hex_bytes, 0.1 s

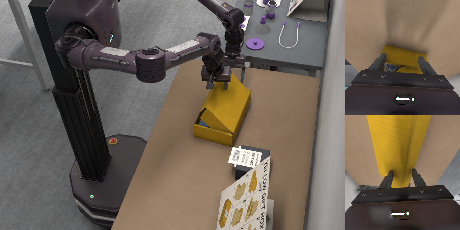R 115 1285 1299, 13 96 23, -98 8 20, 52. L 176 1381 1426, -9 93 -37, 98 1 -21, 90. Base. Camera 1456, -4 74 67, 100 6 0

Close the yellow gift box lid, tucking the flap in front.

81083883A92880F7C386B7F97FD7FF8008008002F1800800800
